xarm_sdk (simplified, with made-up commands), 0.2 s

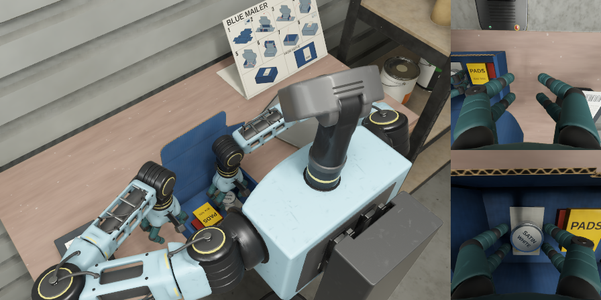R 371 -31 28, 1 0 -100, -3 100 0, 54, tips 19 -35 131, 19 35 131, -19 34 131, -19 -34 131. L 330 206 148, 1 0 -100, -1 100 0, 36, tips 19 26 131, 19 -26 131, -19 -26 131, -19 26 131. Base. Camera -225 449 1193, 49 -39 -78, -62 -79 0
right.set_servo_cartesian([370.8, -30.7, 27.8, -179.7, 0.3, -178.3])
right.set_gripper_position(408)
right.move_thumb(19.0, -34.6, 130.5)
right.move_index(18.6, 35.2, 130.5)
right.move_middle(-18.6, 34.3, 130.6)
right.move_ring(-18.6, -34.3, 130.5)
left.set_servo_cartesian([329.7, 205.8, 147.5, 180.0, 0.3, -179.6])
left.set_gripper_position(272)
left.move_thumb(18.7, 26.1, 131.2)
left.move_index(18.6, -25.8, 131.1)
left.move_middle(-18.6, -25.7, 131.2)
left.move_ring(-18.6, 25.8, 131.2)
base.move(0.0, 0.0, 0.0)

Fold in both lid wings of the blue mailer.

right.set_servo_cartesian([370.7, -30.5, 51.7, -179.7, 0.3, -178.3])
right.set_gripper_position(407)
right.move_thumb(19.0, -35.4, 130.5)
right.move_index(18.6, 34.8, 130.5)
right.move_middle(-18.6, 35.5, 130.7)
right.move_ring(-18.6, -34.7, 130.6)
left.set_servo_cartesian([329.6, 205.7, 147.5, 179.9, 0.4, -179.6])
left.set_gripper_position(270)
left.move_thumb(18.7, 26.0, 131.7)
left.move_index(18.6, -25.7, 131.4)
left.move_middle(-18.6, -26.1, 131.5)
left.move_ring(-18.6, 25.6, 131.3)
base.move(-0.1, 0.0, 0.0)
